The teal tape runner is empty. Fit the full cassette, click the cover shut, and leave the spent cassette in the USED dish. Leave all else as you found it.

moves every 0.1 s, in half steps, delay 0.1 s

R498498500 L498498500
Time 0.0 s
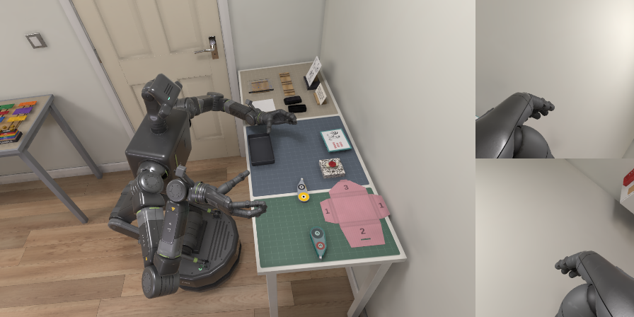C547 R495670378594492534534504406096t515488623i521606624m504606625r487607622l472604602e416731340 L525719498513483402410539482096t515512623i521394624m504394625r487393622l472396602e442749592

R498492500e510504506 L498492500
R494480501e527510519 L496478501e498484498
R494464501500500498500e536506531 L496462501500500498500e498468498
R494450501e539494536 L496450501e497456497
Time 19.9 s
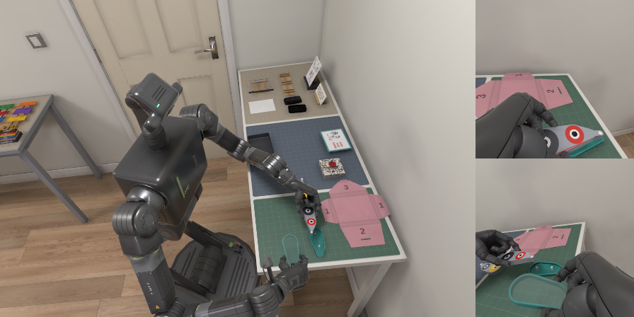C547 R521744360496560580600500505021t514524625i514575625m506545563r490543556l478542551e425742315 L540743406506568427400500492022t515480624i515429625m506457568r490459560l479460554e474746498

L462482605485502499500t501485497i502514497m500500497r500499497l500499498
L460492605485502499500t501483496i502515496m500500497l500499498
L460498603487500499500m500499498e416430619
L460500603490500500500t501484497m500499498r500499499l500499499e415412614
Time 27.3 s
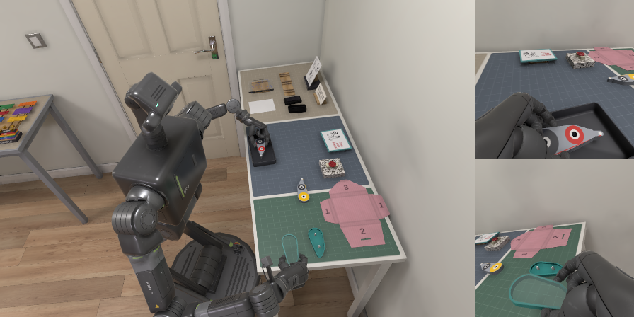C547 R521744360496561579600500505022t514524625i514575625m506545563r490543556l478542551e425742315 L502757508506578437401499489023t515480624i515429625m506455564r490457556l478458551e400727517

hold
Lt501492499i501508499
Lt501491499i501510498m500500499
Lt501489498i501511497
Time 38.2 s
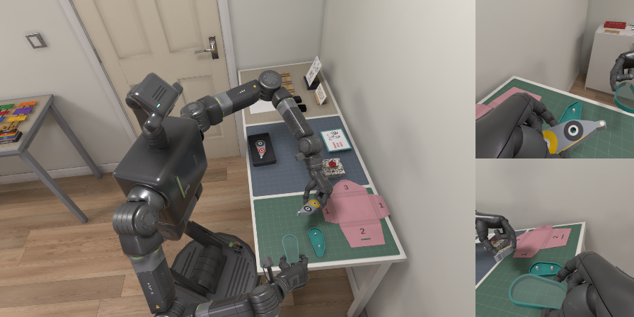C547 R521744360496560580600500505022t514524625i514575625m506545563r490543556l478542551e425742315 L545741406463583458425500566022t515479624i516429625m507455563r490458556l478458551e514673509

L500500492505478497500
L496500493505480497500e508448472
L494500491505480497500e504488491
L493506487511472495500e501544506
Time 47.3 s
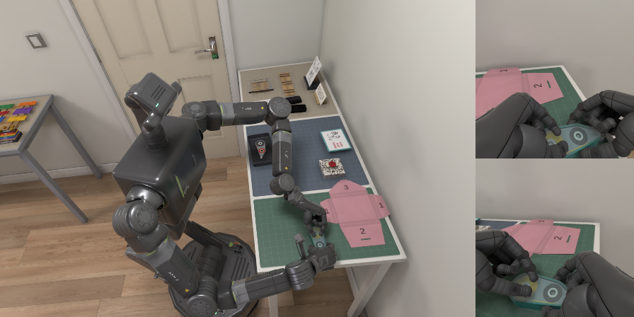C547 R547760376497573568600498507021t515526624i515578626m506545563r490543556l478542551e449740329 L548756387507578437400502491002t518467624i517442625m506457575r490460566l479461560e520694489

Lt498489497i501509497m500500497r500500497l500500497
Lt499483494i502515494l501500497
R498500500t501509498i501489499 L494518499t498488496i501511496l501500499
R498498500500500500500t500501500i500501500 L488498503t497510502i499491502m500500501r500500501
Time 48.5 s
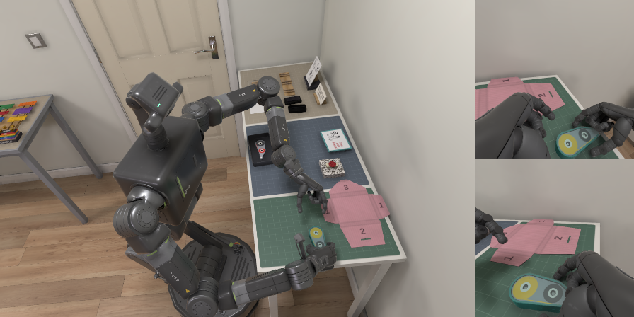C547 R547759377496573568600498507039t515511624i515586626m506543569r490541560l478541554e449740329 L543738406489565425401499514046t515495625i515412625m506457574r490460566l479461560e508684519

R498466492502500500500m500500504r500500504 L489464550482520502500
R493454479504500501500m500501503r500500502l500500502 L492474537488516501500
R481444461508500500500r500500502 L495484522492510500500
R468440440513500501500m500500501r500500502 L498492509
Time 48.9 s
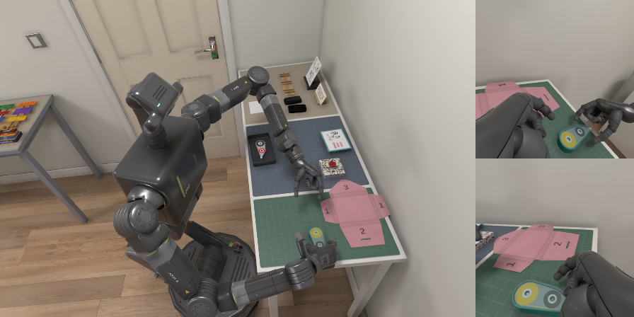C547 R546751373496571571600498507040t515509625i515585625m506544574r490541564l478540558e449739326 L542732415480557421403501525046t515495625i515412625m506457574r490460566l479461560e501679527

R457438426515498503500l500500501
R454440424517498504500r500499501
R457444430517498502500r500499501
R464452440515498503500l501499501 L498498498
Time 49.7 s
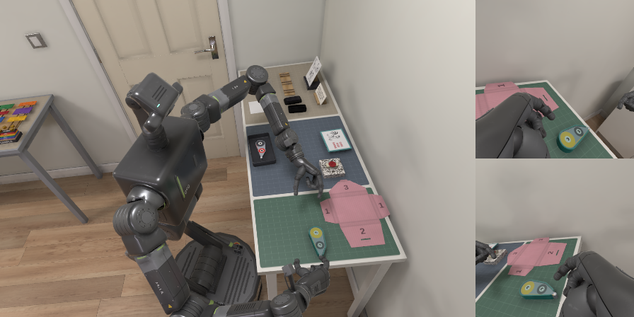C547 R533732351493557582600500508040t515509625i515585625m506543574r490540566l479539560e440734312 L542732415479557420403501526046t515495625i515412625m506457574r490460566l479461560e500679528

hold
hold
hold
hold
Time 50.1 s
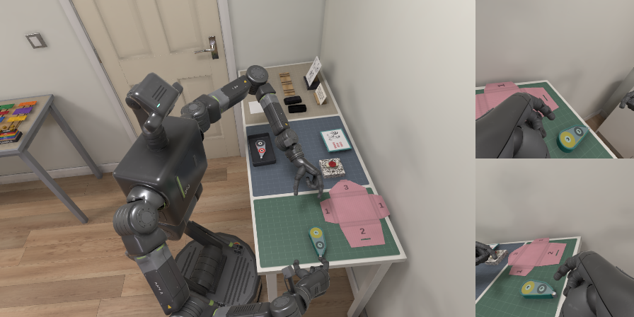C547 R533732350493557582600500509040t515509625i515585625m506543574r490540566l479539560e440734312 L542732415479557420403501526046t515495625i515412625m506457574r490460566l479461560e500679527

hold
hold
hold
hold
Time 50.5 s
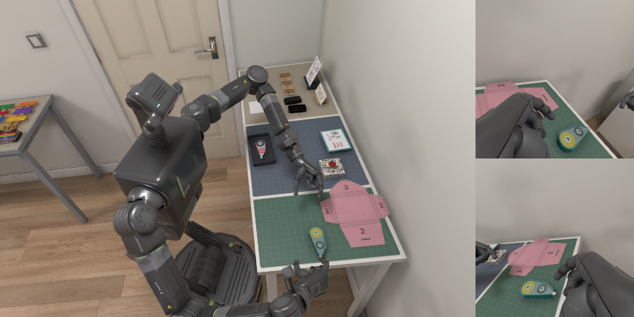C547 R533732350493557582600500509040t515509625i515585625m506543574r490540566l479539560e440734312 L542732415479557420403501526046t515495625i515412625m506457574r490460566l479461560e500679527

done
